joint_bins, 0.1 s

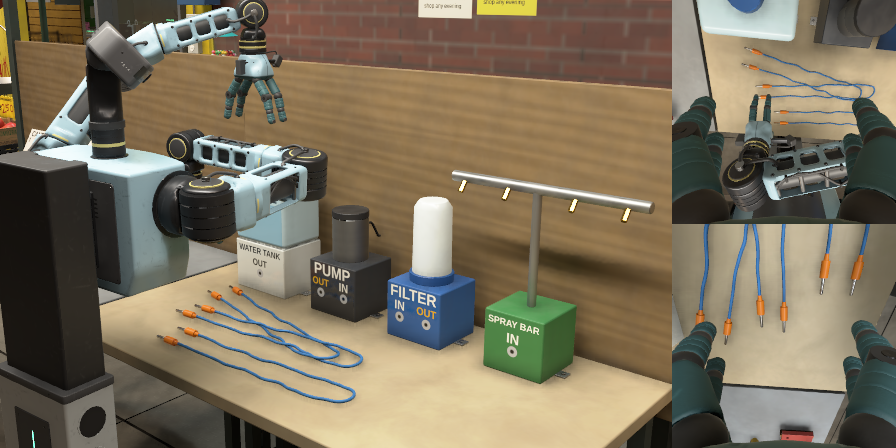R joints 92 3 -84 104 94 -95 -80, 318 78 181, 0 0 -100, -100 -3 0, 112, tips 19 -66 131, 19 66 131, -19 66 131, -19 -66 131. L joints 146 -5 -130 47 -24 105 -50, 468 17 456, 0 0 -100, 0 -100 0, 112, tips 19 66 131, 19 -66 131, -19 -66 131, -19 66 131. Torso joints 720. Base. Camera -929 -1292 735, 76 59 -27, 61 -79 -1

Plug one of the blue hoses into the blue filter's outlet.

127 128 126 128 126 129 128 210 128 128 128 128 128 128 128 128 128 128 128 128 128 128 128 128 128 128 128 255 128 128 128 128 128 128 128 128 128 128 128 128 128 128 128 128
